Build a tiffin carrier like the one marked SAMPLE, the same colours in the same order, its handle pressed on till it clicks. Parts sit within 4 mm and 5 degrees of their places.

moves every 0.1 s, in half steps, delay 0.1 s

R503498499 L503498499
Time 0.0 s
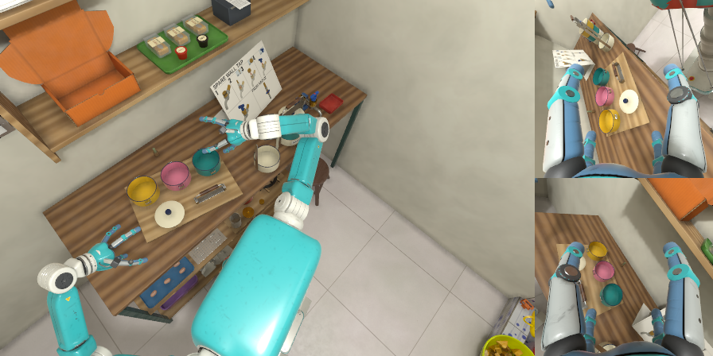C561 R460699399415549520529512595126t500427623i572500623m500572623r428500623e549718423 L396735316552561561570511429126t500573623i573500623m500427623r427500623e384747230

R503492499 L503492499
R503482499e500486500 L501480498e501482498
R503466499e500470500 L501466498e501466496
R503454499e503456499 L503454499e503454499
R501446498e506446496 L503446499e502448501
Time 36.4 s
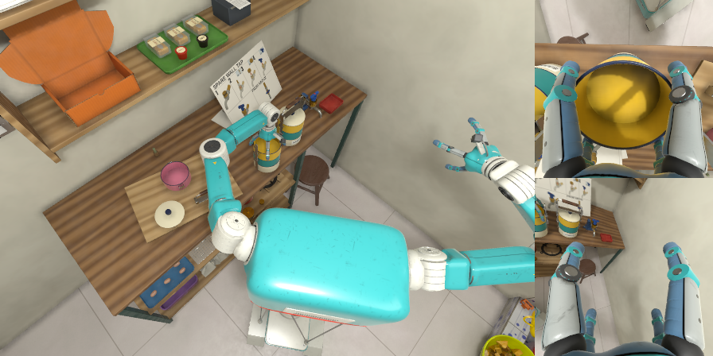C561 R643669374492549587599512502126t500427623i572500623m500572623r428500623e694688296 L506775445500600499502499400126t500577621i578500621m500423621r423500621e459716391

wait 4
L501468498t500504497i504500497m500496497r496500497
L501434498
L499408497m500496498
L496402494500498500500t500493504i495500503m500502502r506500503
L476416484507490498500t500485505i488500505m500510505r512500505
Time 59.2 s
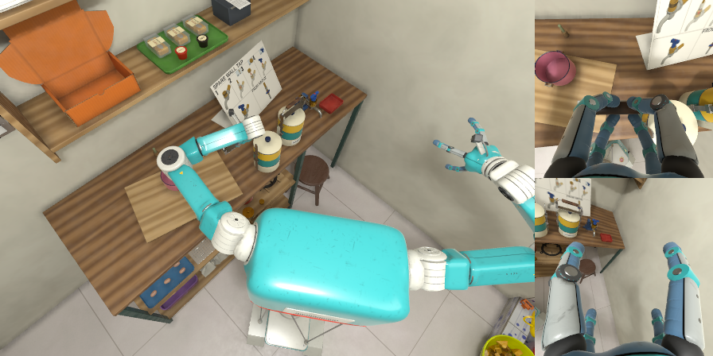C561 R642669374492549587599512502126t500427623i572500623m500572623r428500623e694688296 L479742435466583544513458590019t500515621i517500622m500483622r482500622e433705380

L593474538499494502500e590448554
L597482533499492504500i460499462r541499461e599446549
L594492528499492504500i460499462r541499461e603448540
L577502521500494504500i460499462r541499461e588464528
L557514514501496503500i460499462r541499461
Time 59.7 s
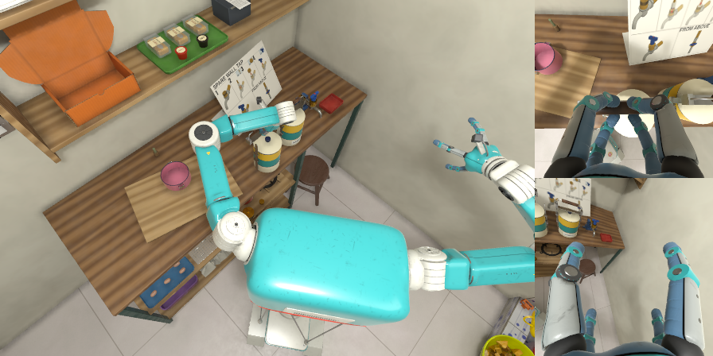C561 R643670374492549587599512502126t500427623i572500623m500572623r428500623e694688296 L503739444460582540508459591019t500515621i517500622m500483622r482500622e459692392

L530510505500498500500i460499462r541499461
L508502501t500473481i460498462r541499461
L501496498500500500500i460498462r541498461
Li460498462r541498461
L501498498i460498462r541498461
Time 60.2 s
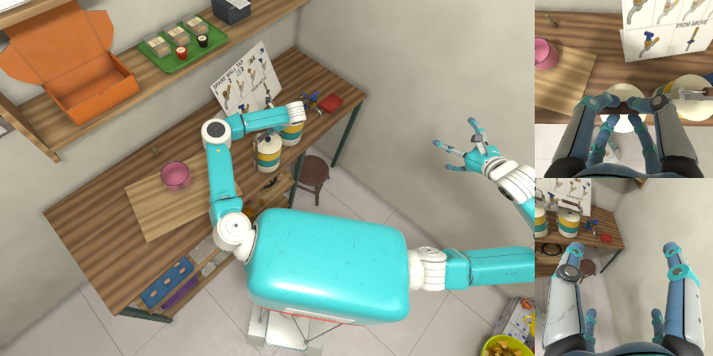C561 R643669374492549587599512502126t500427623i572500623m500572623r428500623e694688296 L507741445459582540507460591019t500515621i517500622m500483622r482500622e463692393

L500506500500504500500i460498462r541498461
L501512498500506500500t500474481i460498462r541498461
L501514498500506500500i460498462r541498461
L501514498i460498462r541498461
L500514500i460498462r541498461
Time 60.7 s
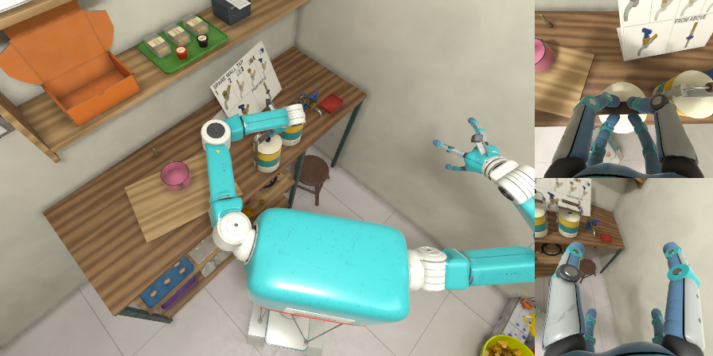C561 R643669374492549587599512502126t500427623i572500623m500572623r428500623e694688296 L507744445460582541510460591019t500515621i517500622m500483622r483500622e463694393

L501514498i460498462r541498461
L501516498i460498462r541498461
L499518497t500474482i460498462m499541460r541498461
L498510499i460498462r541498461
Li460498462r541498460
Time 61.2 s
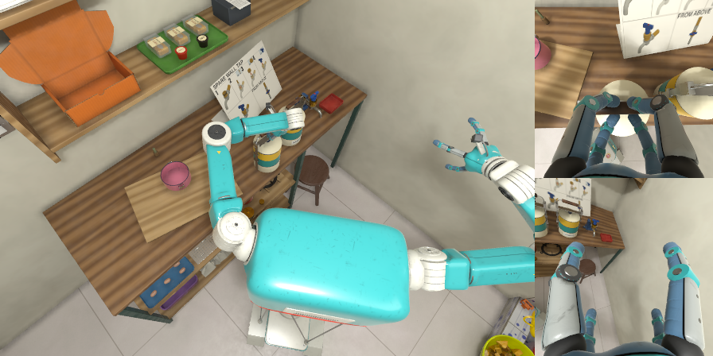C561 R643669374492549587599512502126t500427623i572500623m500572623r428500623e694688296 L507749445461582541510460591019t500515621i517500622m500483622r483500622e463697394

L501496498i460498462r541498460
Li460498462r541498460
Li460498462r541498460
Li460498462r541498460
L501500498i460498462r541498460
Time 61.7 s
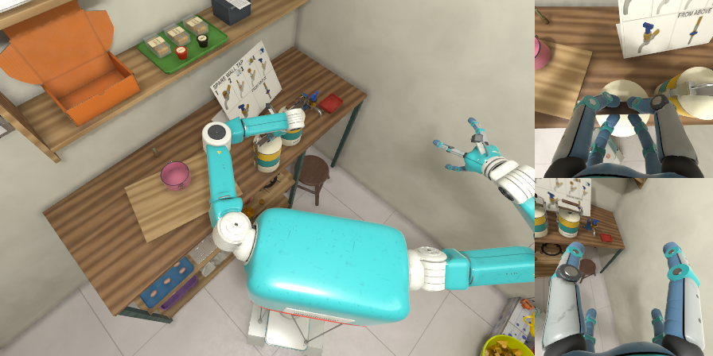C561 R643669374492549587599512502126t500427623i572500623m500572623r428500623e694688296 L507749445461582541510460591019t500515621i517500622m500483622r483500622e463697394

L501508498i460498462r541498460
L499512497i460498462m499542459r541498460
L501518498t500475483i460498462r541498460
L500524500i460497462r541498460
L501528498i460497462r541498460
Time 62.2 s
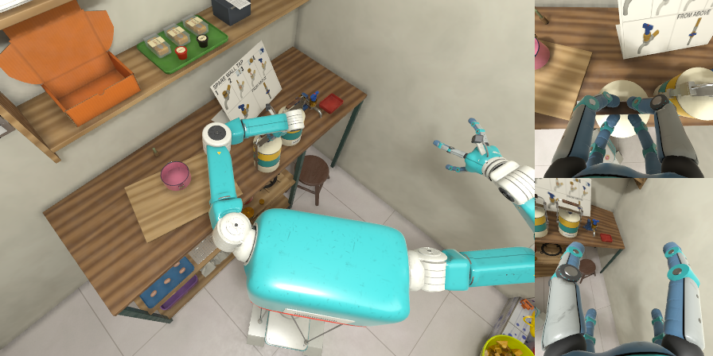C561 R643669373492549587599512502126t500427623i572500623m500572623r428500623e694688296 L507750445460582542510458590018t500515621i517500622m500483622r483500622e463697394

L498530499t500472478i460500463m500541462r540500463
hold
L501524498
L501516498
L500508500
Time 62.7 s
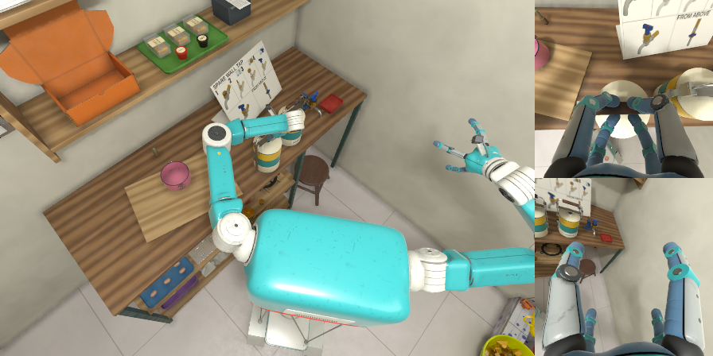C561 R642669373492549587599512502126t500427623i572500623m500572623r428500623e694688296 L507750445460582542510458590018t500515621i517500622m500483622r483500622e463697394

L501500498
L501494498
L501488498
L501486498
hold
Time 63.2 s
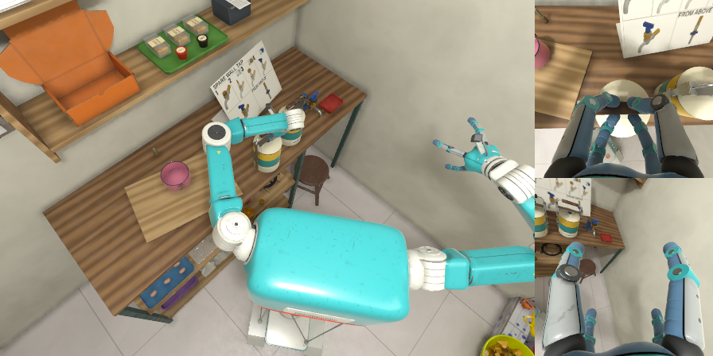C561 R642669374492549587599512502126t500427623i572500623m500572623r428500623e694688296 L507750445461582541510460591018t500515621i517500622m500483622r483500622e463697394

hold
hold
hold
hold
L501496496
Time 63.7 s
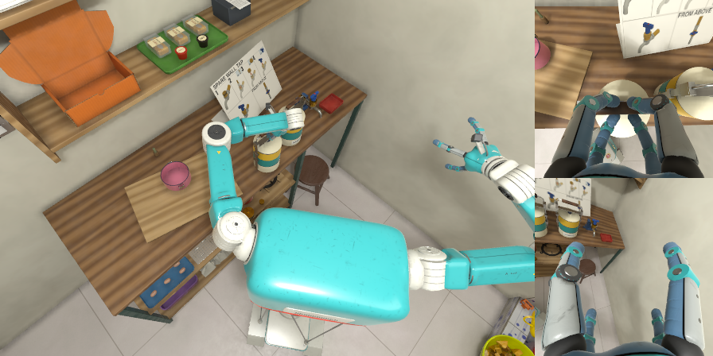C561 R642669374492549587599512502126t500427623i572500623m500572623r428500623e694688296 L507749445461582541510460591018t500515621i517500622m500483622r483500622e463697394

L501502496t500478485i467500474m500534473r534500474
L500502496t500492496i487500494m500514494r513500494
Lt500501500i501500500m500499500r499500500
L501500498t500502500i502500500m500498500r498500500
Lt500503500i503500500m500498500r497500500
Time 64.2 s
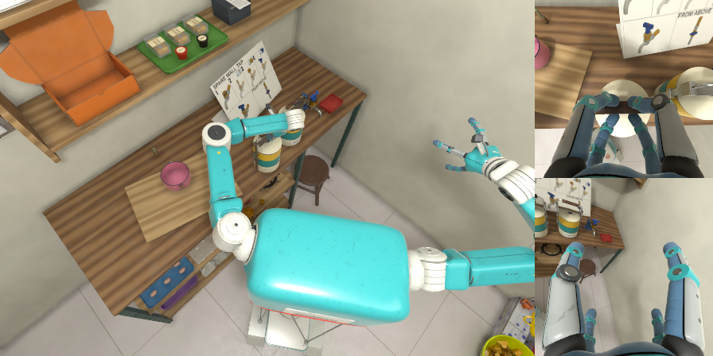C561 R643669374492549587599512502126t500427623i572500623m500572623r428500623e694688296 L507750445461582541510459591023t500517621i519500623m500481623r481500622e463697394

Lt500504500i503500500m500497500r496500500
Lt500513501i512500500m500487499r487500500
Lt500516501i514500500m500485499
Lt500511501i510500500m500491500
Lt500503501i504500501r497500501
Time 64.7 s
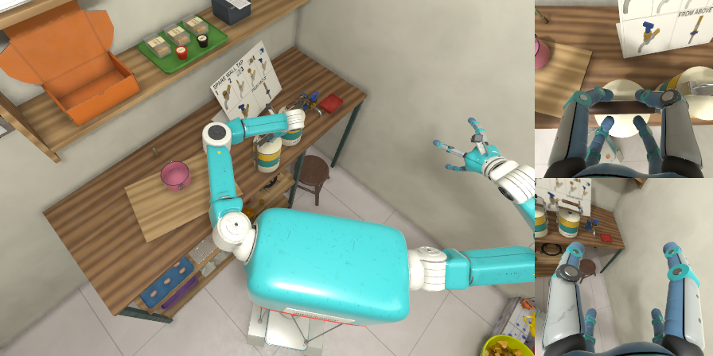C561 R643669374492549587599512502126t500427623i572500623m500572623r428500623e694688296 L507750445461582541510460591052t500533622i532500623m500468622r469500622e463697394

L501494496t500499501m500500501
L509480488i499500500
L516462481i499500500m500501500
L523448475e511470500
L527442470e520444497
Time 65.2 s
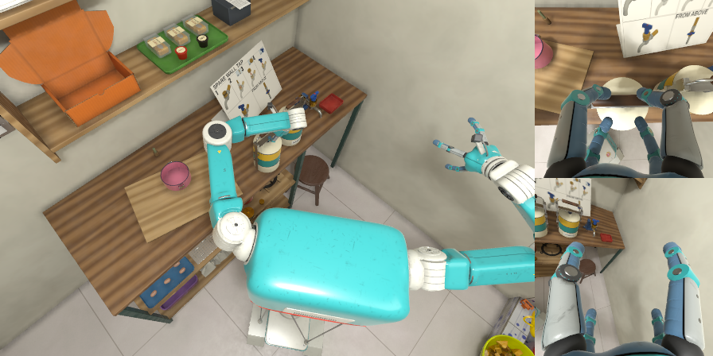C561 R643669374492549587599512502126t500427623i572500623m500572623r428500623e694688296 L510744442461582541510460591050t500532623i532500623m500468623r468500623e464694394

L533432465e526424493
L533428464e528424489
L530436467e524436488
L521454474e520452488
L512472485e514470492
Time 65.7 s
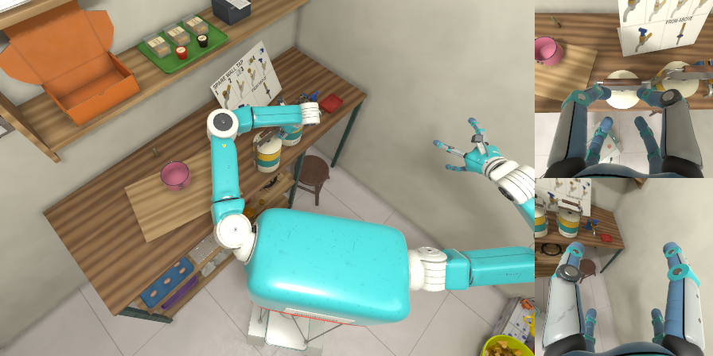C561 R643669374492549587599512502126t500427623i572500623m500572623r428500623e694688296 L518728434460582541511460591050t500532623i532500623m500468623r469500623e470676391

hold
hold
hold
hold
hold
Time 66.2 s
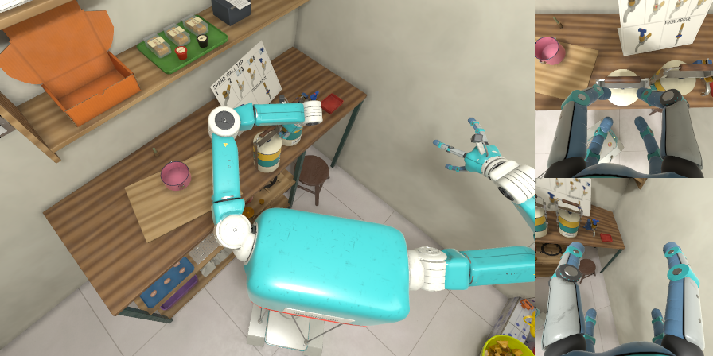C561 R643669374492549587599512502126t500427623i572500623m500572623r428500623e694688296 L519727433460582541510460591050t500532623i532500623m500468623r469500623e471674390

hold
hold
hold
hold
hold
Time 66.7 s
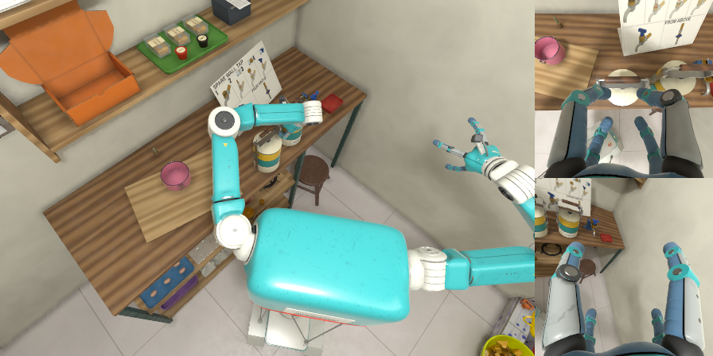C561 R643669374492549587599512502126t500427623i572500623m500572623r428500623e694688296 L519727433460582541510460591050t500532623i532500623m500468623r469500623e471674390

hold
hold
hold
hold
hold
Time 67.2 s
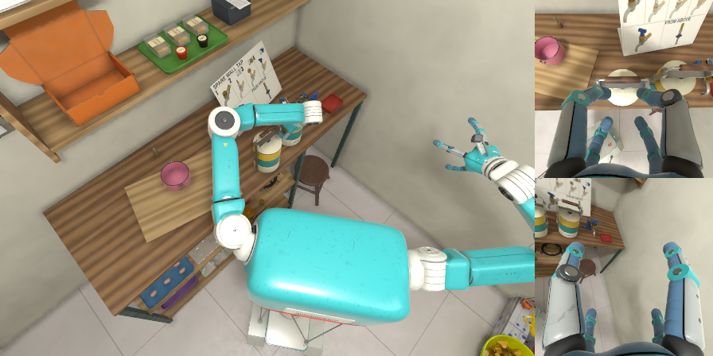C561 R643669374492549587599512502126t500427623i572500623m500572623r428500623e694688296 L519727433460582541510460591050t500532623i532500623m500468623r469500623e471674390

done
